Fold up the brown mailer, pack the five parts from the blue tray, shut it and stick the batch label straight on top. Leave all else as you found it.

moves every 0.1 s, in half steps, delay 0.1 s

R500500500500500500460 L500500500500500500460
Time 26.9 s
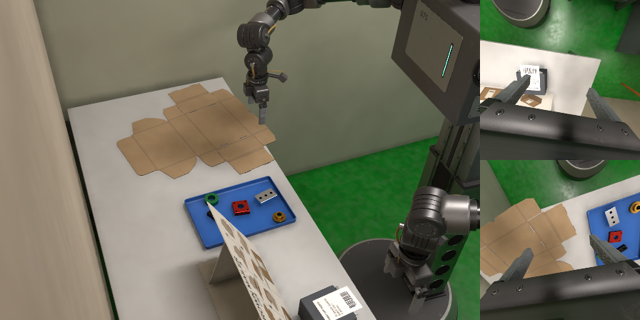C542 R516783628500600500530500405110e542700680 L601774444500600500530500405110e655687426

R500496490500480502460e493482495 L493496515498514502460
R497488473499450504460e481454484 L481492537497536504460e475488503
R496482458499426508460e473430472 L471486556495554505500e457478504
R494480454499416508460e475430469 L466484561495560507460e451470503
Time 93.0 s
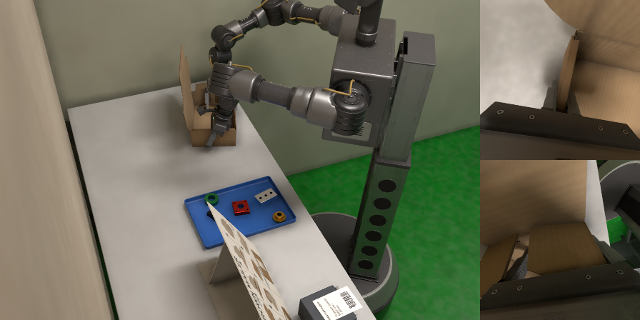C542 R483835699504587452600498503104e534749751 L473834645464593494495504600012e490733602

L495544493
hold
hold
hold
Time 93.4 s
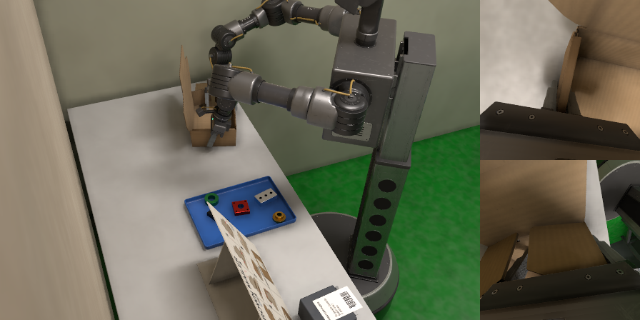C542 R483835699503588452600498503104e534749751 L473835645467594494495505600012e490734601

L492536494491500510515
L492536494487500511514
hold
hold
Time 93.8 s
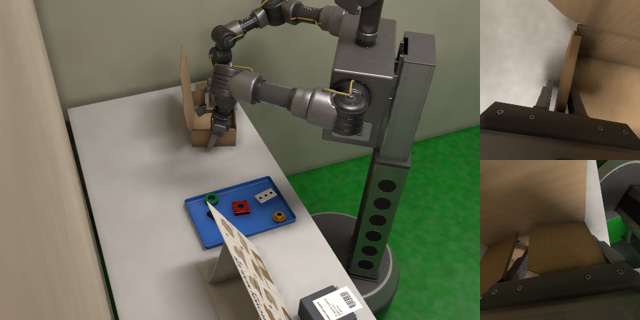C542 R483835699503588452600498503104e534749751 L473835645468594491496508600027e491734602

hold
hold
hold
hold
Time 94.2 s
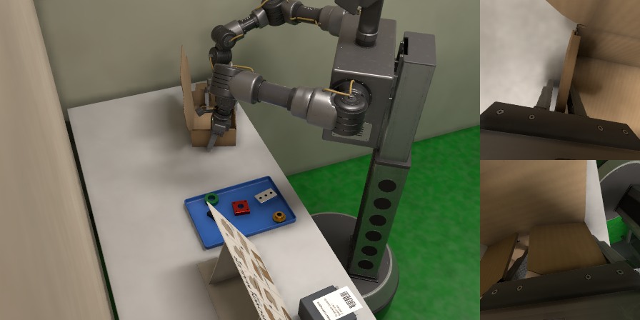C542 R483835699503588452600498503104e534749751 L474835645469594491496508600026e491734603

hold
hold
L491530499
L497502499
L505470502
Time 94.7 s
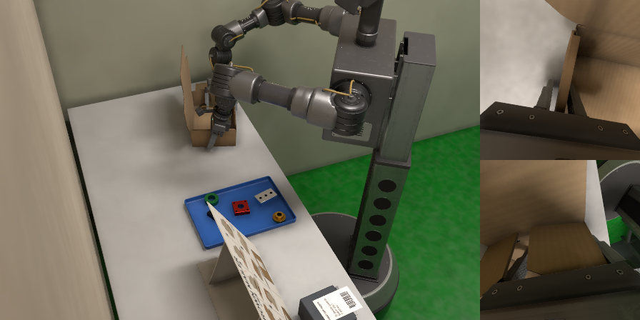C542 R483835699503588452600498503104e534749751 L474835645469595491496509600026e491734603

L515440505
L520416508
L522412507e517414517
L515416501501500502474e514408504
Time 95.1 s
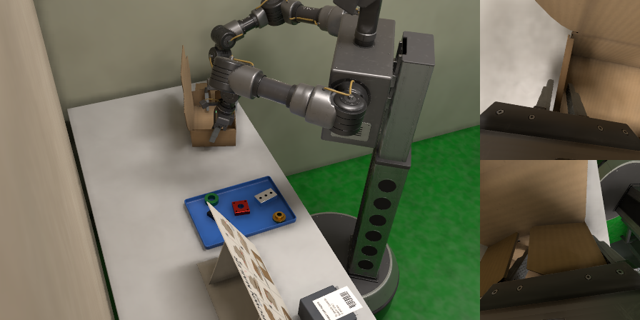C542 R483835699504587451600498503104e534749752 L476826646464593489495510599026e492728605

L501428478520506502500
L484440455542514498500
L470450438559520499500
L460456440563522497500
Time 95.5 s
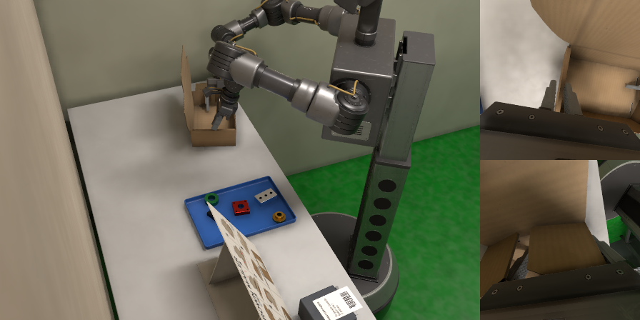C542 R483835699504587451600498504104e534749751 L478811643462593501499498600009e490713593

L447462453563520497500
L434466462563520497500
L422470466563520499500
L418472465564522501500e545590315
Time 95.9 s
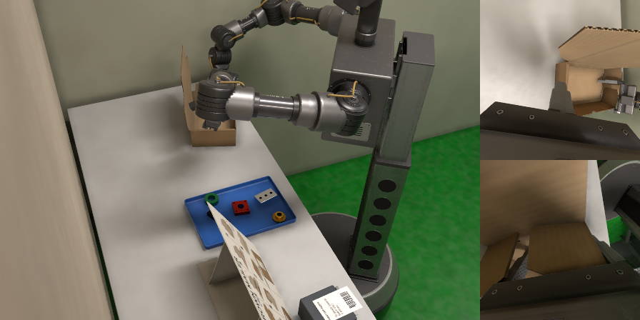C542 R483835699504587451600497503104e534749751 L469803633467585542512460591000e485718549

L416472466564522501500e549584356
L420472471560520502500
L442482491541512503500
L472492516
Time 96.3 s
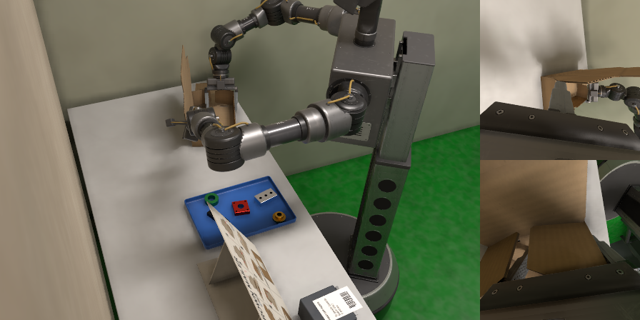C542 R483835699504587452600497503104e534749751 L455798627475561575522428566000e494733520

L515500531
L547500532
L568504544
L569506565
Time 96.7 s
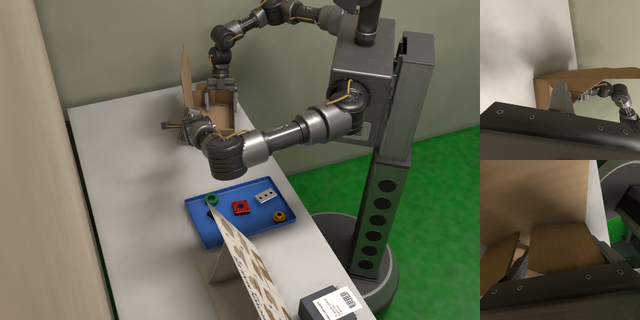C542 R483835699504588452600497503104e534749752 L455796630475554580525423559000e494737519

L547510594e468508566
L515514609500500500500e461510594
L470516608e462510604
L443516586e472510590
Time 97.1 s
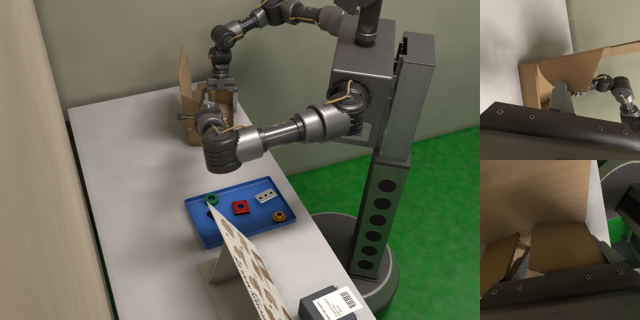C542 R483835699503588452600498503104e534749751 L465796644476554581525423559000e489738530

L475508530
L524502477
L546494431
R509510495 L536490415
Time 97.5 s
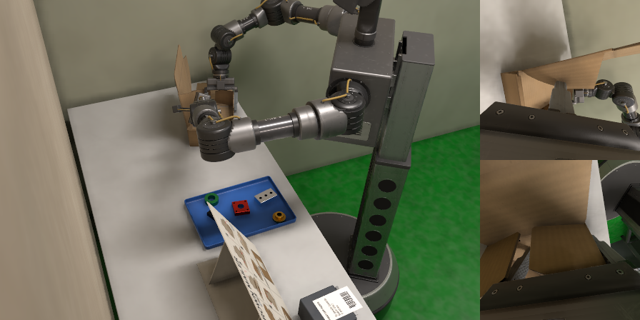C542 R483835699504587451600498503104e534749752 L462798653476554581525423559000e487739538

R509472495 L529492420
R507428495e496450506 L532498440
R502388506e501426515 L526500465
R503380516
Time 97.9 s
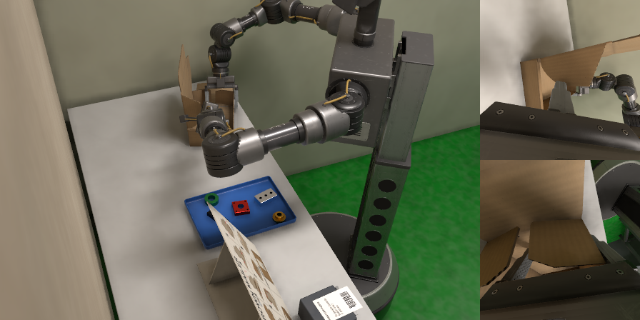C542 R483830699506587452600495503104e534746752 L468797638475554580525423559000e492739523

R502402529
R499434534
R498466526
L500500500
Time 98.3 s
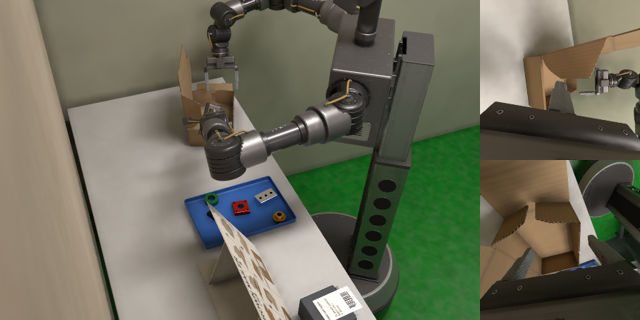C542 R484811703507587452600494504104e536734756 L470796637476554581525423559000e493739521

hold
hold
hold
hold
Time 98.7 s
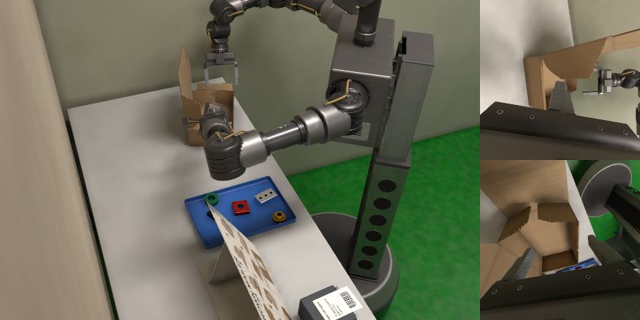C542 R483809705507587452600494504104e536732756 L470796637476554581525423559000e493738521

hold
R503500501 L502498499
R504500501 L504498499
hold
hold
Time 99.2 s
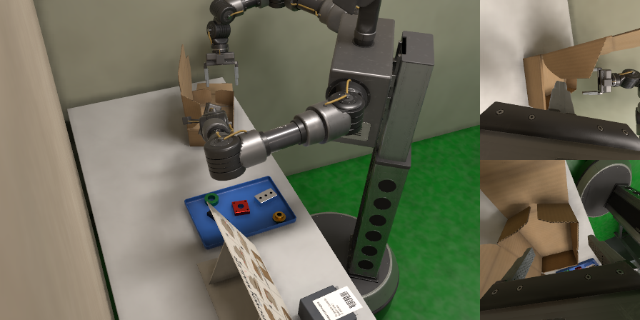C542 R484809705507587452600494504104e537733756 L470796637476554581525423559000e493738521

hold
B498500501
B489500504
B475500511
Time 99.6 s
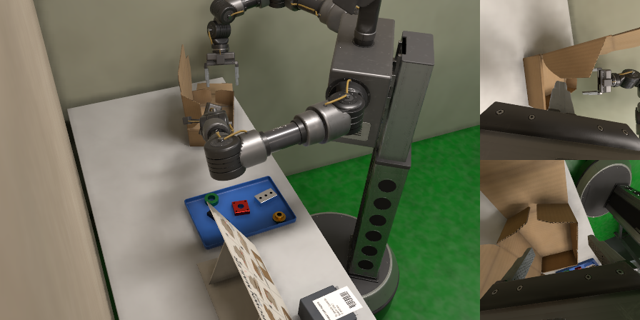C542 R484809705507587452600494504104e537733756 L471796637476554581525423559000e494738521

B460499517
B448499522
R509494495 L510492493 B442499523
L503496497 B442499523
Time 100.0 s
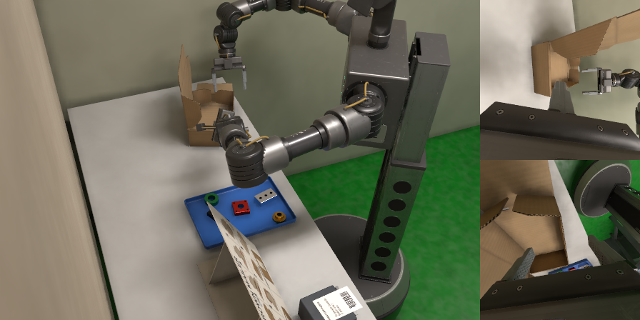C542 R494810696510587452599493508104e545733750 L484797628472554579522423560000e513738513

B449499522
R494504502 B460499517
L497504503 B475500510
hold
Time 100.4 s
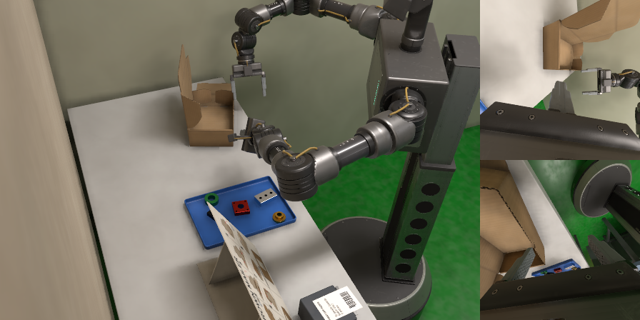C542 R512809685512587453599494514104e559733742 L506796615467554577519423561000e541738503

R495504503
hold
hold
hold
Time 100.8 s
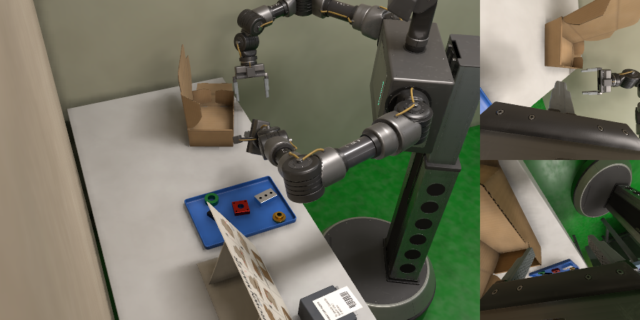C542 R513810684513587453599494515104e561733741 L508796615467554577518423561000e544738502

hold
hold
hold
R493500497514492507460 L465506526481496498540
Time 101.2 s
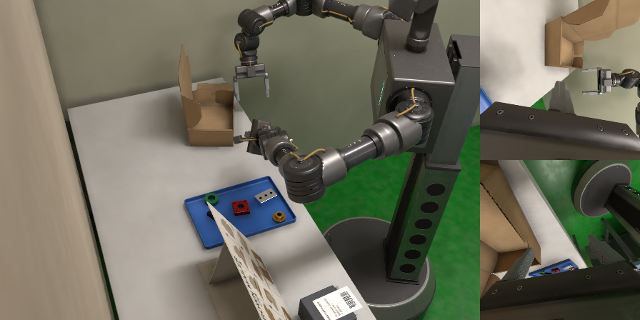C542 R514809684513587453599494515104e561733741 L509796615467554577518423561000e544738502

R488498494528486514460 L433510550461490499500
R484498491539480520460 L410510572449488499500
R483502496541480519500 L407516570445486500500
R484502493541478519460 L409514570445486500500e455424701
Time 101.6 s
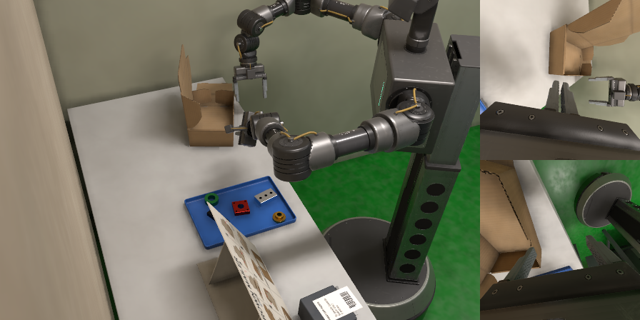C542 R512809683509594467598498522090e557729737 L499798622464568564514436575013e535730519

R486498491537480518460e473458447 L419516568445486500500
R490498494525486513460 L448528569442484499500
R496498499512494506460 L485546569440484499500
R500500502502500502462 L522562569441484501500
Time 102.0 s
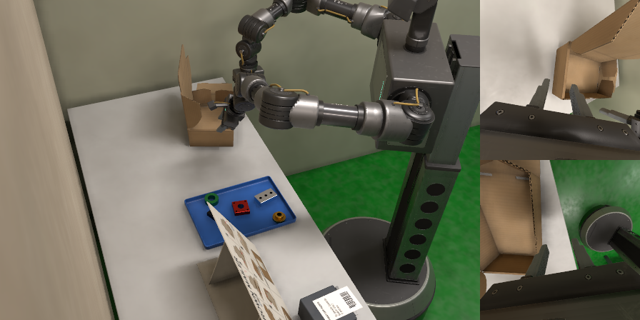C542 R509809682500600490594503534038e552722727 L483802635461586534507466594040e529719557

L541570562445486502500
R500500500500500500500 L528580541466490502500e544570638
L502588516484496502500e525586572
L477598497e512598526
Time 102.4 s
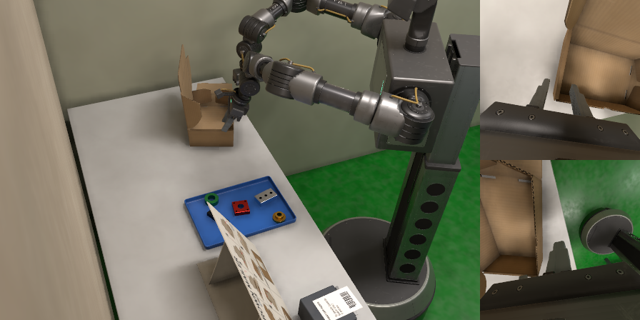C542 R509809682500600491594503534000e552722727 L488814647459591501499498600040e536726594

L472594494500500500460e513588520
R500500500 L483564498500500500500e510560516
hold
hold
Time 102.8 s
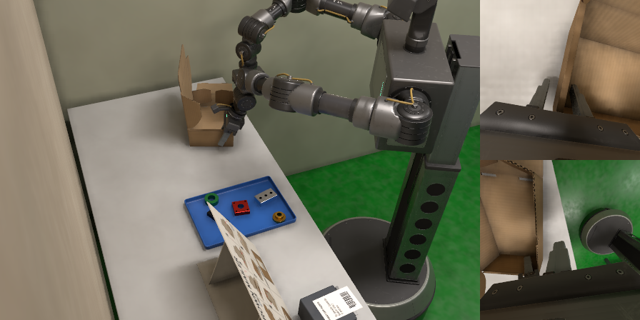C542 R509809682500600491594503534000e552722726 L484831646460592499498500600038e539742598

L500498500
hold
hold
hold
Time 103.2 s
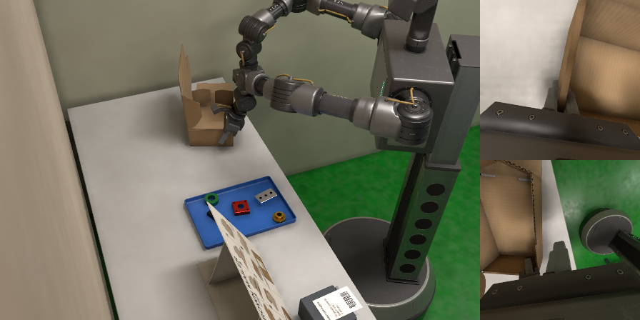C542 R509809682500600491594503534000e552722727 L484831646459591499498500600009e539742598

hold
hold
hold
R502498498 L502500500
hold
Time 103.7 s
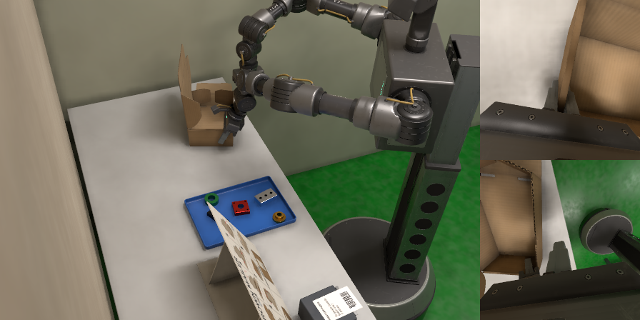C542 R509809682500600491594503534000e552722727 L484831646459591499498500600009e539742598

hold
hold
L510500481
L520500461
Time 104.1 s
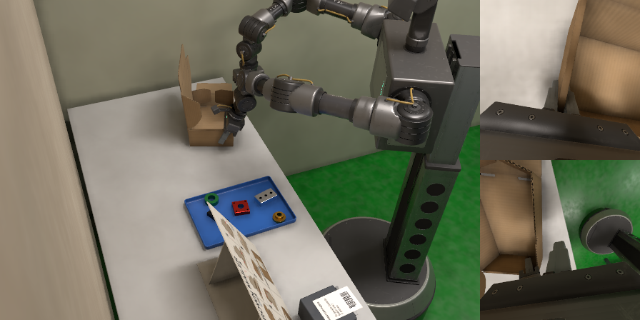C542 R509809682500600491594503534000e552721726 L484832646459591499498500600009e539742598

L528498442
L532498435
L535498430500502500500
L537500428
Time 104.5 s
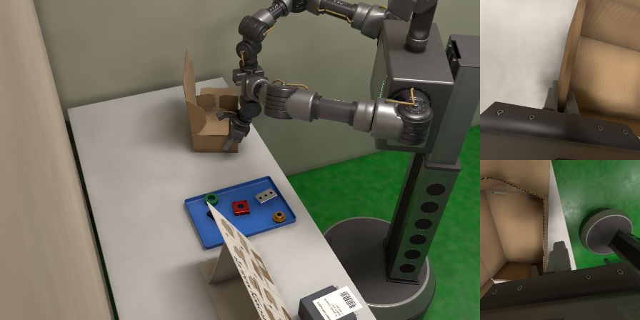C542 R509809682500600491594503534000e552721726 L489831635459591499498500600009e534740587

L539500428
L540500425
L538500426
L538500426
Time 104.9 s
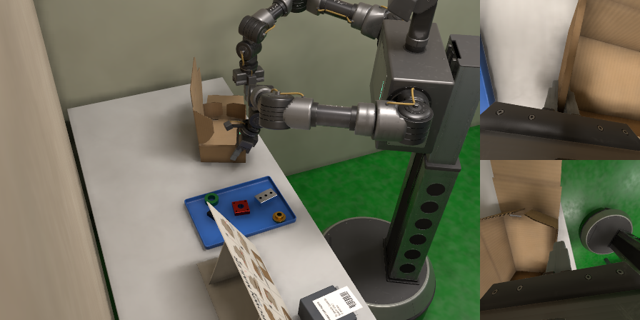C542 R509809682500600491594503534000e552721727 L497831622459591500499500600009e529737571

L537500430500502500500
L534500435
L532500441
L526500451
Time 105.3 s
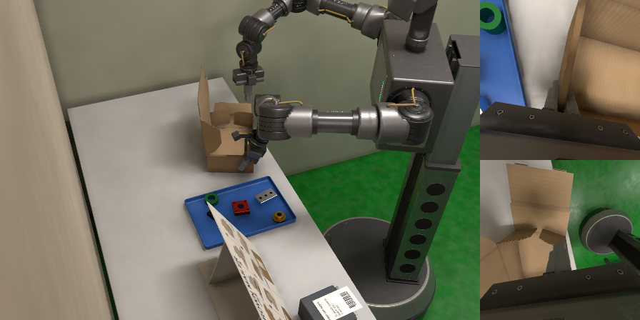C542 R509809682500600491594503534000e552721727 L504831609459591500500500600009e528736558

L516498470e501490477
hold
L502500498
hold
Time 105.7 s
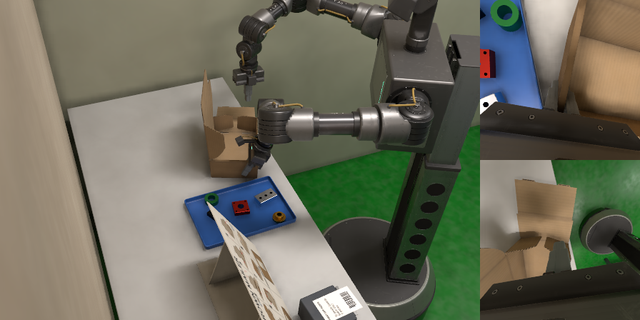C542 R509809682500600491594503534000e552721726 L506831604459591500500500600009e528735553

hold
R500528482
R498556466
R499582467
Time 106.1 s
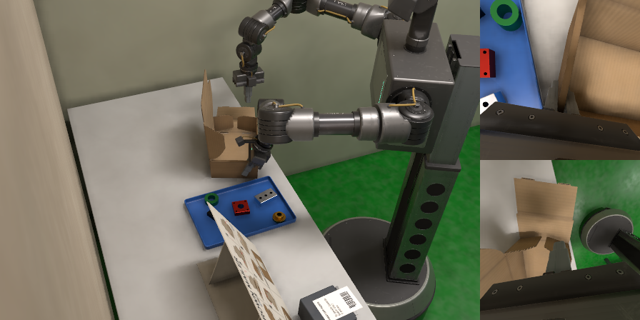C542 R509812680500600491594503534000e552722726 L506831603459591500500500600009e528735552

R493582479
R483556471
R473524453
R476502432
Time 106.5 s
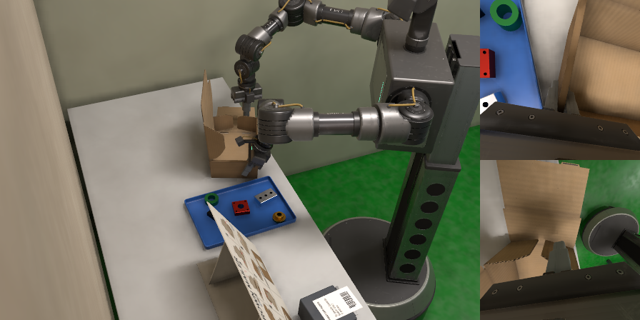C542 R507825674500600491594503534000e549732720 L506831604459591500500500600009e528735552

R491500426
R510500426
R524500433
R542500443e494496481
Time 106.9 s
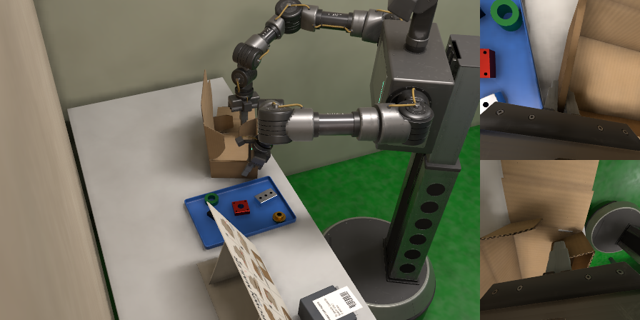C542 R506825661500600491594503534000e545734709 L506831603459591500500500600009e528735552

R553500453e499500494
R541500472
R515500493
R477500517
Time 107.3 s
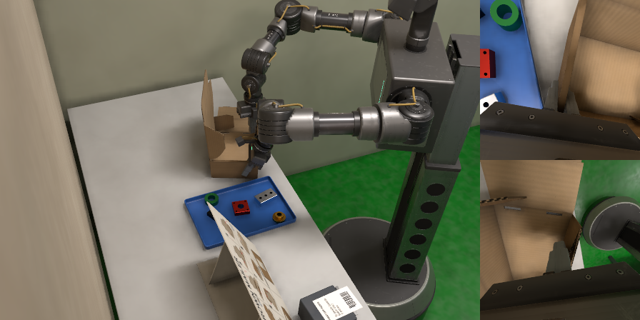C542 R514825653500600492594503534000e544734707 L507831603459591500501500600009e528735552

R451498538
R447498563
R462498578
R489500587
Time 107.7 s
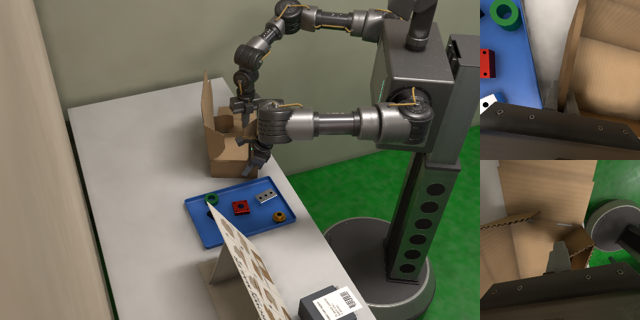C542 R506825661500600491594503534000e544733708 L506831603459591500500500600009e528735552

R508496582500498502500
R512482563503482514500e525474566
R502466536506464527500
R489462515508450537500
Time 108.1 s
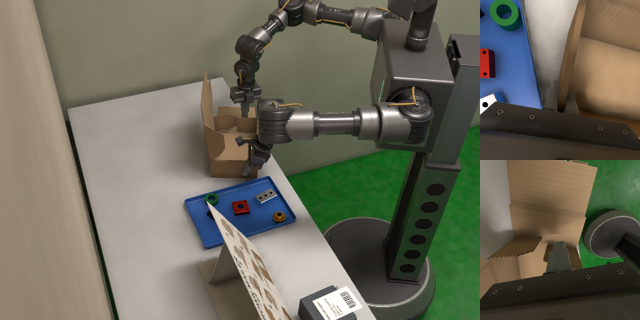C542 R506823675496600492591507541000e548732719 L506831604459591500500500600009e528735552

R477470505511448539500
R466478506511448539500
R462484503511448539500
R458486503509448539500
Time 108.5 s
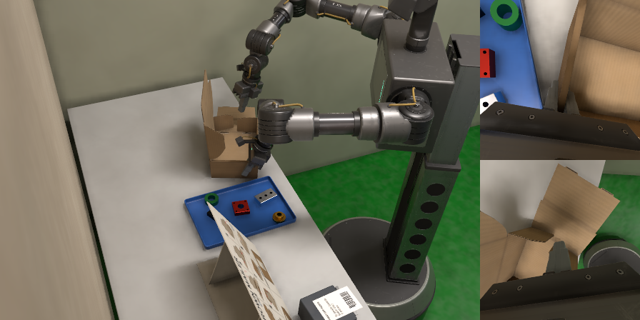C542 R502818676473596493568524569000e552726726 L506831603459591500500500600009e528735552

R455488502509448539500
R453488502509448539500e520502534
R453490500509448539500
R457492502509448539500
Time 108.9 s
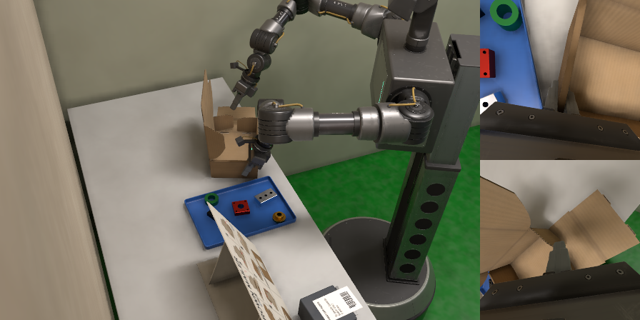C542 R493815677454587486533532589000e555726732 L506831603459591500500500600009e528735552

R464504502508450537500
R473538500504464528500
R481566496502480516500
R502558473
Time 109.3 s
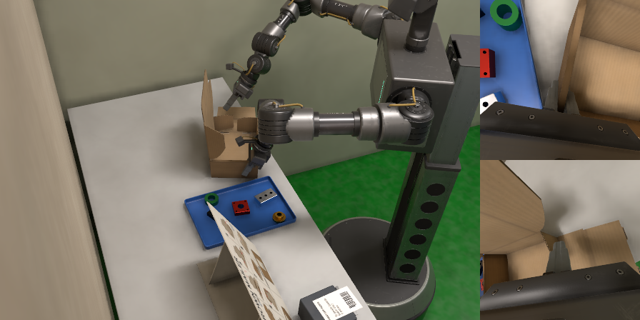C542 R487819677442577475501531595000e559731738 L506831604459591500500500600009e528735552

R519528448
R522504427e475502461
R509500422500500502500
R487500423
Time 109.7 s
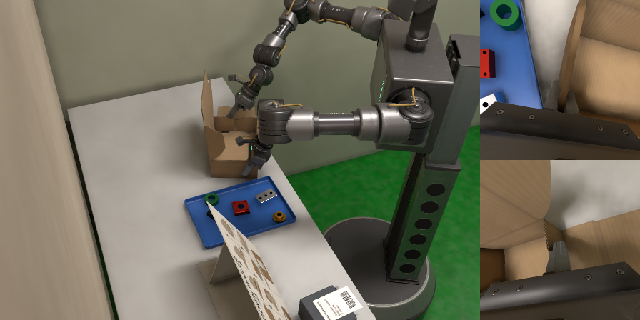C542 R489824667441576474498531595000e556737735 L506831603459591500500500600009e528735552

R468504431500500500500
R451504446
R443506458
R457504475
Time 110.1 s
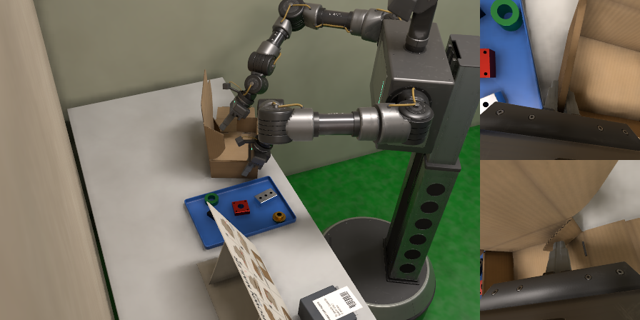C542 R482825655441576474498531595000e550739723 L506831603459591500499500600009e528735552

R486502493
R526496517 L503498503500504500500
R554492537
R561492560e532484569
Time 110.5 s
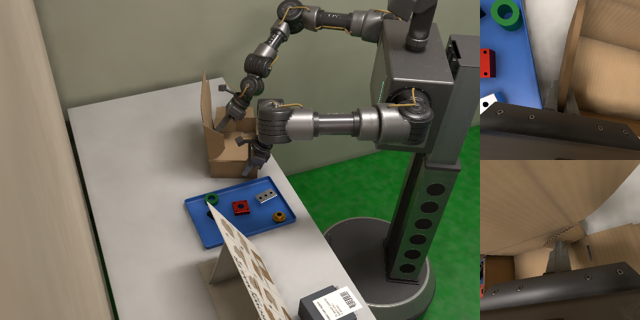C542 R482825655441576474498531595000e549740719 L506831603459591500499500600009e528735553

R546494576e537484572
R518500588e538488567
R496502591502500498500
R498502599509498488500
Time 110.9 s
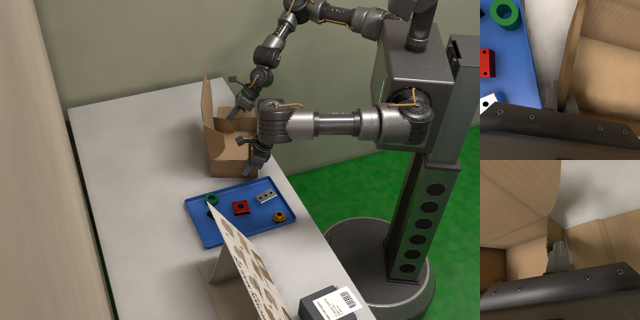C542 R489824669441576475498531595000e555737733 L506831604460591500500500600009e528735552

R513502604517498478500
R524500607524498470500
R529502608525498468500
R527506609527498465500e502472502
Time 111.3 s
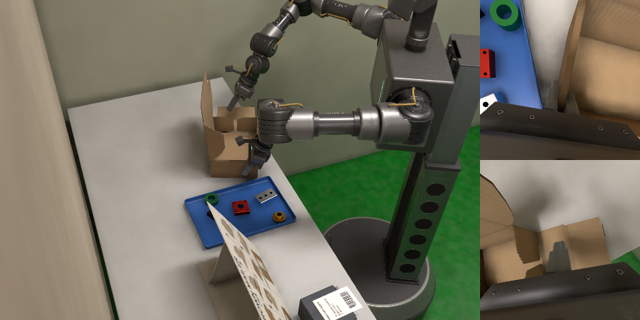C542 R491824689452586483501520598000e559732739 L506831604460591500500500600009e528735552

R527512609529498465500e497486495
R525530601529498465500 L500500500
R522544587525498468500e480520476
R517540556517498478500e485530481
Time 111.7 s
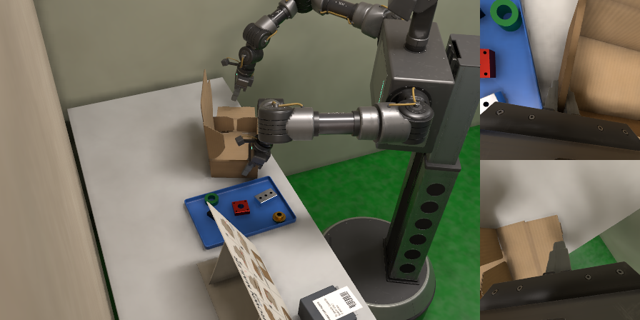C542 R495828708472596498501502600000e559728739 L506831604460591500500500600009e528735552

R508520525e494520491
Re497502497
hold
hold
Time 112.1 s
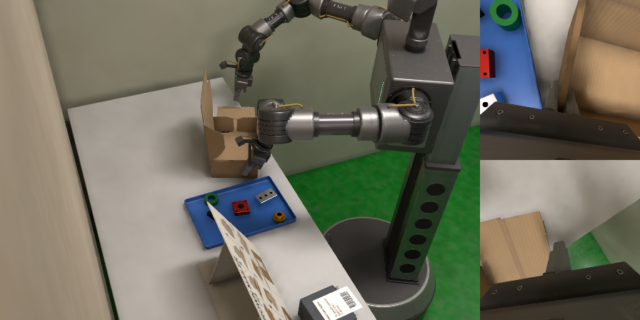C542 R497832714479598503501497600000e557732737 L506831604460591500500500600009e528735552

hold
R499510496
R499520494
R498528492
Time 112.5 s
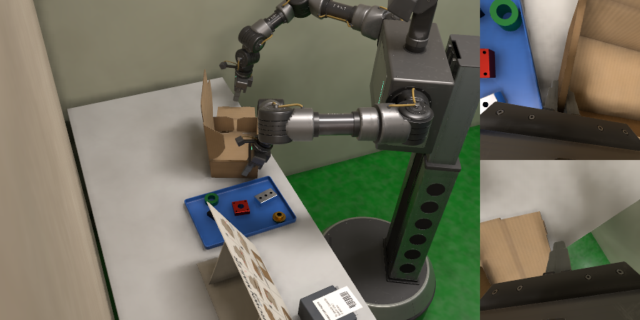C542 R497833713479598503501497600000e557732736 L506831604460591500500500600009e528735552

R496526493
R497518488
R498506484
R499502480
